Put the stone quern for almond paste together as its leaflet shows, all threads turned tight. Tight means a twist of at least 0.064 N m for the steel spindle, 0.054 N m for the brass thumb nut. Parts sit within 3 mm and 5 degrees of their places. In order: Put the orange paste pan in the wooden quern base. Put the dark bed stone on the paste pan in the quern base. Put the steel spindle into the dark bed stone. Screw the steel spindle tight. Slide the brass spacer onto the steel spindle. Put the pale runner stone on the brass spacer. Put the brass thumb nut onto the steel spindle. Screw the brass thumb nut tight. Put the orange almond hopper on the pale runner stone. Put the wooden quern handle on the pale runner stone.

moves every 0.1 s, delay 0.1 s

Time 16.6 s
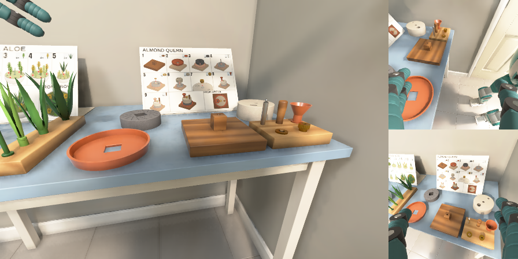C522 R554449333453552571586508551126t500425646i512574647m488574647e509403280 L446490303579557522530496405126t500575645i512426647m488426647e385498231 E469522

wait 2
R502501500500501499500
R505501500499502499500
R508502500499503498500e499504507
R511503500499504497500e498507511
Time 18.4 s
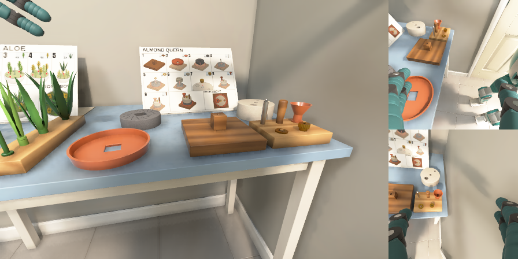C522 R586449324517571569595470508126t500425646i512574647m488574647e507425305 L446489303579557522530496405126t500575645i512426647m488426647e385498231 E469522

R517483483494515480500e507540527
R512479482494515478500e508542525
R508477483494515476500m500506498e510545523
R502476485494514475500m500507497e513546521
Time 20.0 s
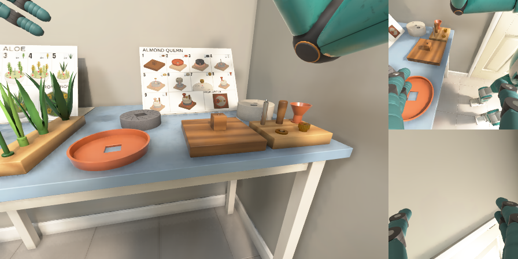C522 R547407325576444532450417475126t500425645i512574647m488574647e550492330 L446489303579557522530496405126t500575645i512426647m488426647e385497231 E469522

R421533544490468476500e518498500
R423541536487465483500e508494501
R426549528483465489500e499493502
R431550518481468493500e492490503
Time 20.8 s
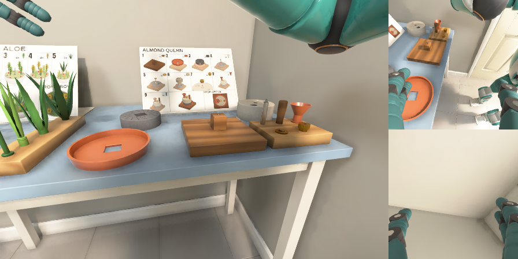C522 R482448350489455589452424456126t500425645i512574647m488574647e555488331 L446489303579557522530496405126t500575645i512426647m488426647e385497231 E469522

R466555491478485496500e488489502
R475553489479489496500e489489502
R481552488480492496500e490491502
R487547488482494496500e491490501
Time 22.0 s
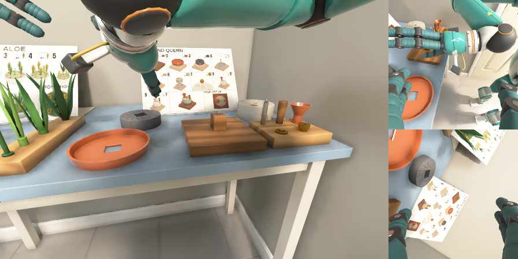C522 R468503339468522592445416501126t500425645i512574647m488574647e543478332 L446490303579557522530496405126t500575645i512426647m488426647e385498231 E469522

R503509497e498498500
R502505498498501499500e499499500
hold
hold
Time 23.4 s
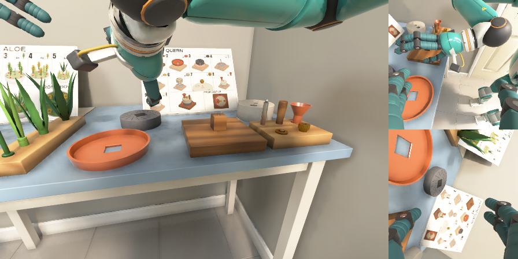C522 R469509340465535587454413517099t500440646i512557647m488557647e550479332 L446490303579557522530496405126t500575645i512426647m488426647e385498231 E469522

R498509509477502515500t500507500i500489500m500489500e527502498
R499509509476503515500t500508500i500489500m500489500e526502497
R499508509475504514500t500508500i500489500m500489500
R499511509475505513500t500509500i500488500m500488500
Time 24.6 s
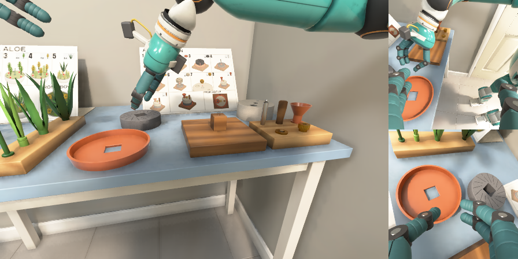C522 R467524351447580529515475596028t500473646i512518647m488518647e571483330 L446490303579557522530496405126t500575645i512426647m488426647e385498231 E469522

R498512509474510501500t500510496i500490497m500490497
R498513510474510499500t500502500i500499500m500499500
R498513510474510498500t500510497i500495498m500495498
R498513509474511498500t500498502i500505501m500505501
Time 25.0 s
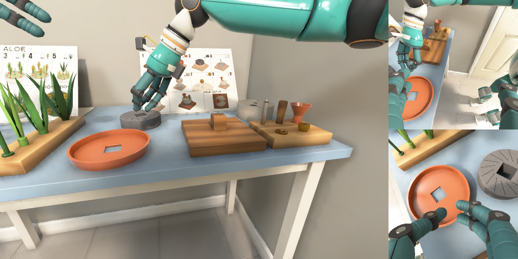C522 R466529354448585505531514594012t500483643i512512645m488512645e567486330 L446490303579557522530496405126t500575645i512426647m488426647e385498231 E469522

R498514509474511496500t500499501i500504501m500504501
R498515510475511494500t500497502
R497514509476510493500
R498514508479509493500
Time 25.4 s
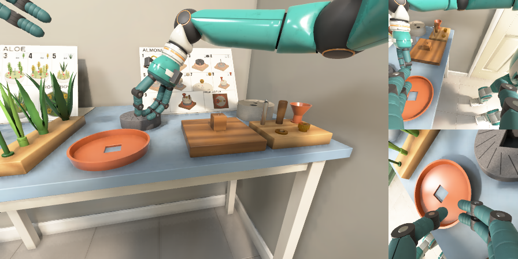C522 R465535358451585479547545576016t500483645i512515646m488516646e556490330 L446490303579558522530496405126t500575645i512426647m488426647e385498231 E469522

R499513506483507494500
R499510505489505495500
R499508503494503496500
hold
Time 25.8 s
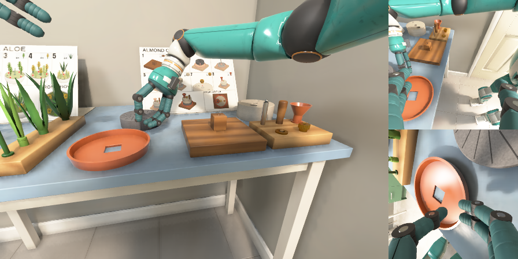C522 R465540360455581463558558557016t500483645i512516646m488516646e544491330 L446490303579558522530496405126t500575645i512426647m488426647e385498231 E469522

hold
R501500501500500500500
hold
hold
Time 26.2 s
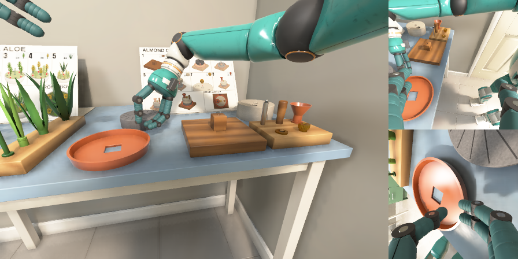C522 R465541360456581461560558554016t500483645i512516646m488516646e542491330 L446490303579557522530496405126t500575645i512426647m488426647e385498231 E469522

R500506500
R500512501500500499500
R500515501
R499514501
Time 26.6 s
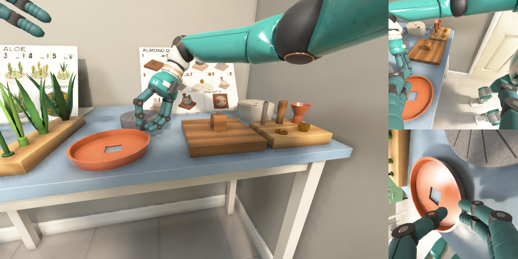C522 R465544361457581461561558554016t500483645i512516646m488516646e541492329 L446490303579557522530496405126t500575645i512426647m488426647e385498231 E469522

R499514500
R499511499t500504500i500497500m500497500
R500508499i500496500m500496500
R500504500t500504500i500496500m500496500
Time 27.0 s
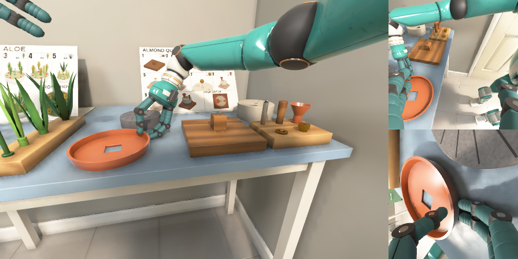C522 R465549361457581461561558554016t500483645i512516646m488516646e539494328 L446490303579557522530496405126t500575645i512426647m488426647e385498231 E469522

Rt500504500i500496500m500496500
Rt500502500i500496501m500497501
R500501500t500499500m500497501
R500501500i500496500m500496500
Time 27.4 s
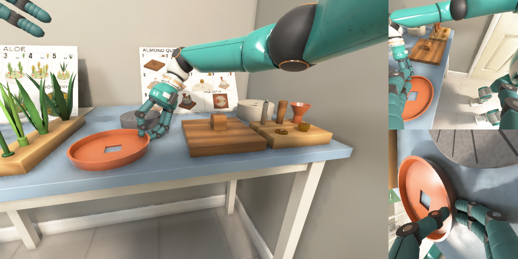C522 R464550361457581461561558554006t500487646i512510646m488510646e539495328 L446490303579557522530496405126t500575645i512426647m488426647e385498231 E469522

Ri500495500m500495500
Rt500506498i500496498m500497498
R500499500t500516493i500490495m500490495
R501494500t500522489i500485492m500486492
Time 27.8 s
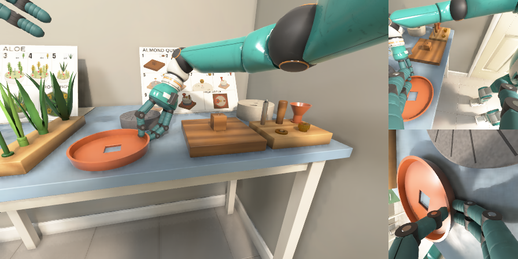C522 R465550361457582461561558554003t500487645i512506646m488507646e539495328 L446490303579557522530496405126t500575645i512426647m488426647e385498231 E469522

R504487501m500485492
R512476503500501500500t500522488i500483491m500483492e518488506
R521470505500502500500t500525486i500481490m500482491e527485507
R529467506t500527484i500480489m500481490
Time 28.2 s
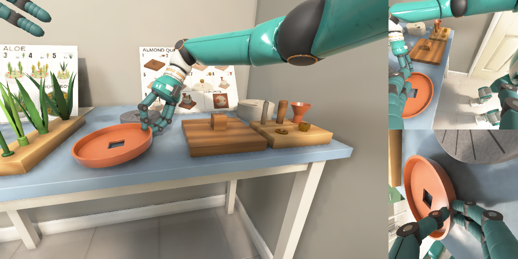C522 R467546361457582462562557554001t500488645i512506646m488506646e543492329 L446490303579557522530496405126t500575645i512426647m488426647e385498231 E469522

R532470507499502501500
R536477508
R538482508499502501500
R539484508499502501500
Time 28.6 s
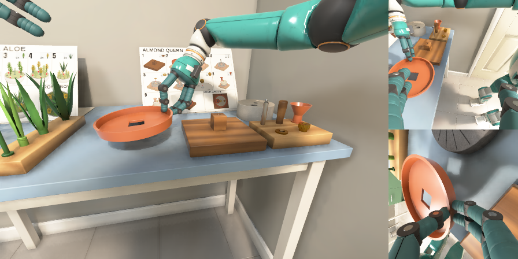C522 R483533365457583464564556552001t500488645i512506646m488506645e557487331 L446490303579557522530496405126t500575645i512426647m488426647e385498231 E469522

R540484509499502501500
R541486509499502501500
R541488509499502501500
R541492509499502501500e526492494
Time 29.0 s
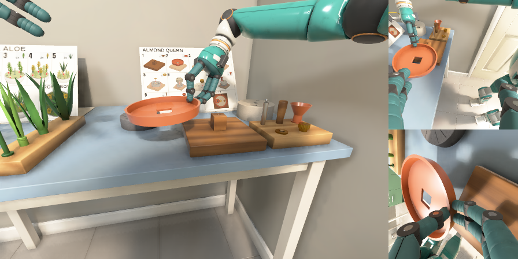C522 R500527368455583466565556550001t500488645i512506646m488506645e570484330 L446490303579557522530496405126t500575645i512426647m488426647e385498231 E469522

R542495509499503501500e525492494
R542496509499503501500e522494493
R542496509499502502500e519494493
R542499509498502502500
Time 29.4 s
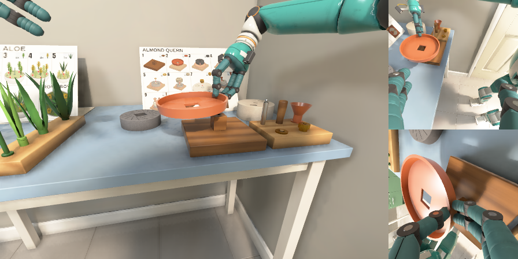C522 R518525372454582467567557548001t500488645i512506646m488506645e580481327 L446489303579557522530496405126t500575645i512426647m488426647e385498231 E469522

R540502508498502501500
R530506506499502501500
R519509504
R509507502
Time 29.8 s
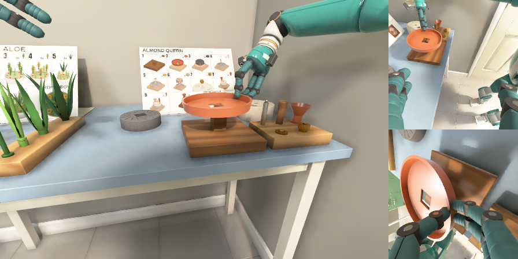C522 R533527375452582468568558545001t500488645i512506646m488506645e587480324 L446490303579557522530496405126t500575645i512426647m488426647e385498231 E469522

hold
hold
hold
hold
R500503500499500503500
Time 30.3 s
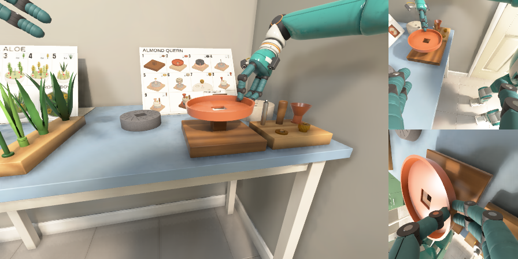C522 R534528375452582468568558545001t500488645i512506646m488506645e587480324 L446490303579557522530496405126t500575645i512426647m488426647e385498231 E469522

R500506500498499504500
R500508500497499504500
R500507500497499504500
R500504499
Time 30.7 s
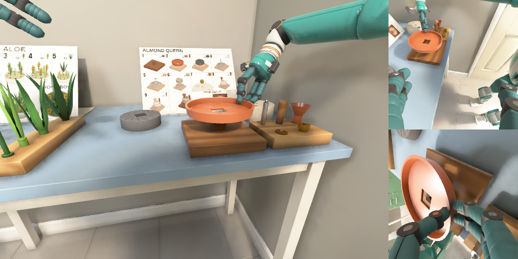C522 R534530375450579466566561545001t500488645i512506646m488506645e586482324 L446490303579557522530496405126t500575645i512426647m488426647e385498231 E469522

R500501499
hold
hold
R501500500
R501502500500499501500
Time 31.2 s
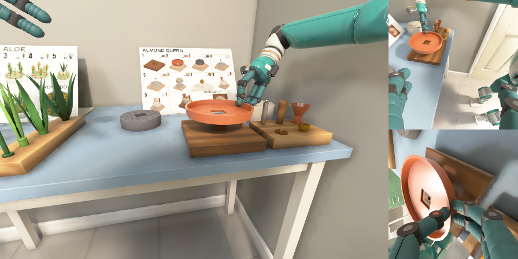C522 R534532375449578465565562544001t500488645i512506646m488506645e585483325 L446490303579557522530496405126t500575645i512426647m488426647e385498231 E469522

R501504500
R501506500t500527483
R500510500
R500514499
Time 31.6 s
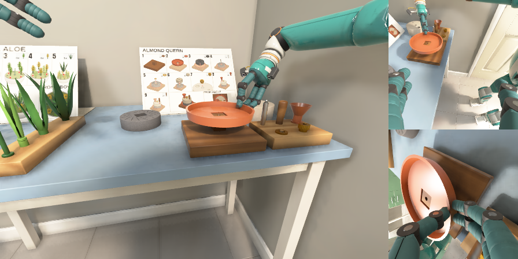C522 R534534375449578465564562545001t500488645i512506646m488506645e585484325 L446490303579557522530496405126t500575645i512426647m488426647e385498231 E469522

R500516499
R500515500
R500511500
R500506500
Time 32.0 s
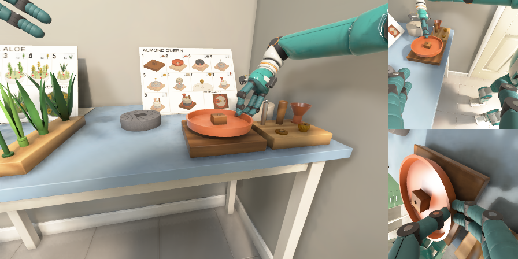C522 R534541375449579465564562545000t500489645i512506646m488506645e583488325 L446490303579557522530496405126t500575645i512426647m488426647e385498231 E469522

hold
hold
R500496499
R500492499500500500500
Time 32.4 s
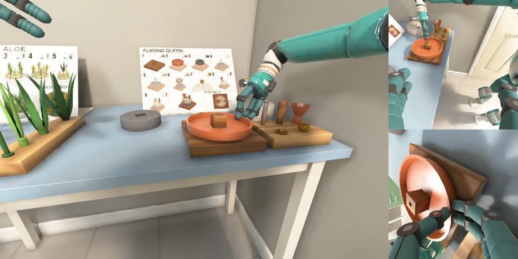C522 R534543375449579465564562545000t500489645i512506646m488506645e583488325 L446490303579557522530496405126t500575645i512426647m488426647e385498231 E469522

R500488500
R500487500
R500488499
R501488499
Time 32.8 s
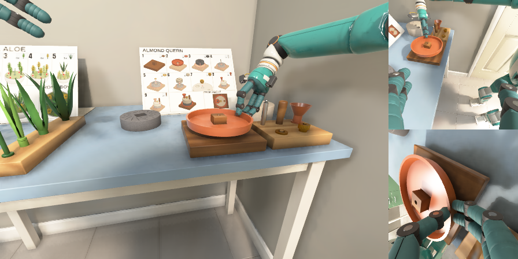C522 R534539375450579465565561546000t500489645i512506646m488506645e584487325 L446490303579557522530496405126t500575645i512426647m488426647e385498231 E469522

R501488500
R500488500500501500500
R500489499
R500490499
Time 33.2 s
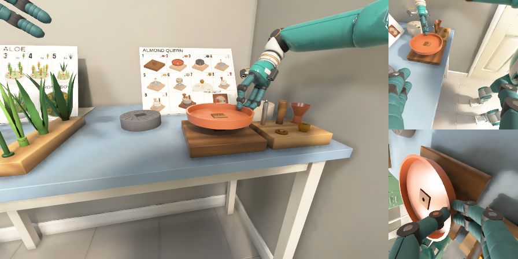C522 R534534375450580466566560545000t500489645i512506646m488506645e585484324 L446490303579557522530496405126t500575645i512426647m488426647e385498231 E469522

hold
R500497500
hold
hold
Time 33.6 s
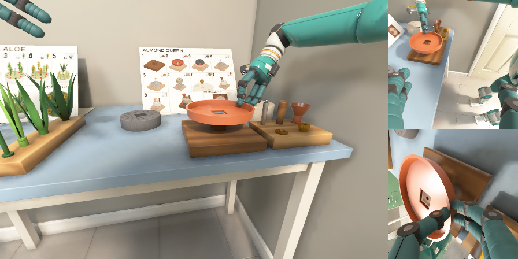C522 R534532375451580466566560545000t500489645i512506646m488506645e586483324 L446490303579557522530496405126t500575645i512426647m488426647e385498231 E469522

R499501500499499501500
R499503500
R499508500
R501513500
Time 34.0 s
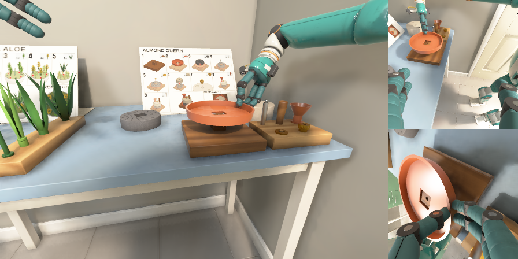C522 R534533375451580465565560546000t500489645i512506646m488506645e585484325 L446490303579557522530496405126t500575645i512426647m488426647e385498231 E469522

R500517499e499505500
R500518500
R500513500
R500508500
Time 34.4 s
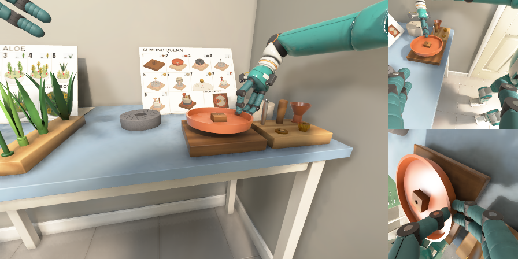C522 R534539375451580465566560546000t500489644i512506646m488506645e584486325 L446490303579557522530496405126t500575645i512426647m488426647e385498231 E469522

R500504499
hold
hold
R500498500
